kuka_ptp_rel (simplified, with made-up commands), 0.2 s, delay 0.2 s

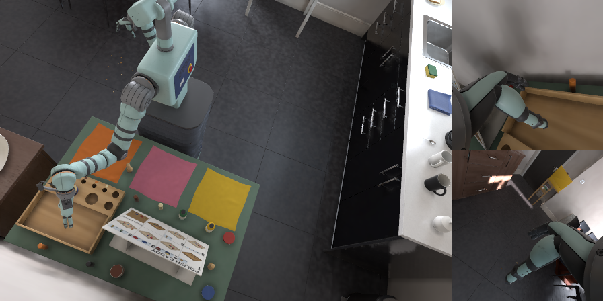R joints 15 -2 12 142 66 -153 58, 373 -252 984, 0 0 -100, 100 0 0, 81, tips 13 -10 103, 18 89 104, 3 90 105. L joints 10 28 76 103 16 -118 98, 122 749 972, 22 25 -94, 72 -70 -1, 74, tips 13 4 104, 18 -83 105, 3 -83 105. Torso joints 298. Base. Camera -362 821 2214, -2 -45 -89, -93 -32 19

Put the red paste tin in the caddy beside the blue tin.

L: PTP_REL {A1 0.38, A2 0.50, A3 0.37, A4 -0.88, A5 -0.88, A6 0.26, A7 1.03}
L: GRIP(74.6)
